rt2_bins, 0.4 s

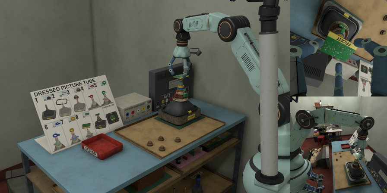R 564 -139 278, -1 0 -100, 3 100 0, 73, tips 0 -45 147, 38 22 147, -38 23 147. Base. Camera -415 1086 722, 67 -65 -35, -70 -72 0

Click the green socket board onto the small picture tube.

0 128 128 128 128 128 128 190 128 141 126 115 121 126 140 121 126 128 128 128
